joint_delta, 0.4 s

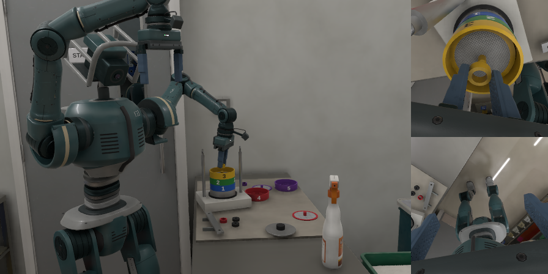R joints 156 8 -129 62 -24 107 -140, 409 -84 572, 0 0 -100, 0 -100 0, 110. L joints 48 128 -68 132 104 -72 21, 167 465 190, -14 -4 -99, 27 -96 0, 28. Torso joints 488. Base. Camera 1156 -792 601, -64 75 -18, 76 64 -3

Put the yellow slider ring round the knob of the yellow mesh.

L497491495501491510509496 B500500500
